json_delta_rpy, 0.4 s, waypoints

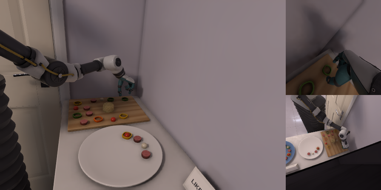R 674 -199 61, 0 0 -100, 95 -30 0, 34, tips 15 13 124, 15 81 125, 7 43 74, -10 40 66, -21 39 59. Base. Camera -52 -700 432, 82 43 -39, 50 -86 11

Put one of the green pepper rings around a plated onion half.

{"arm": {"position": {"x": 0.1, "y": -0.4, "z": -29.9}, "grip": 0.27, "thumb": {"thumb_x": 0.5, "thumb_y": 5.7, "thumb_z": 0.0}, "index": {"index_x": 1.0, "index_y": -5.0, "index_z": 0.0}, "middle": {"middle_x": -1.0, "middle_y": 0.0, "middle_z": 0.0}, "ring": {"ring_x": -1.0, "ring_y": 0.0, "ring_z": 0.0}, "little": {"little_x": 0.0, "little_y": -0.5, "little_z": -0.5}}}
